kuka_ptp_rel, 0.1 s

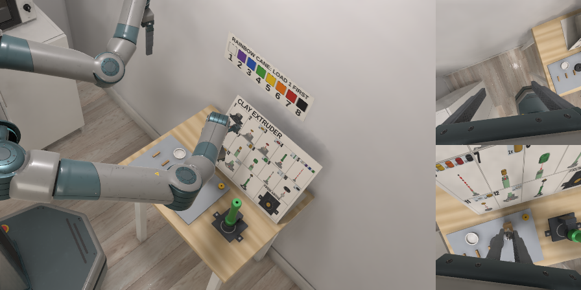R joints 72 27 -93 68 -101 74 -125, 708 -206 101, 0 0 -100, -20 -98 0, 24. L joints 66 -24 51 87 -64 -116 -50, 675 308 310, 0 0 -100, 0 -100 0, 128. Torso joints 807. Base. Camera 146 -857 1434, 39 44 -81, 85 -51 13

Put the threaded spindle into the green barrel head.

R: PTP_REL {A1 0.73, A2 0.59, A3 0.14, A4 1.30, A5 0.26, A6 0.78, A7 0.55}
R: GRIP(17.9)
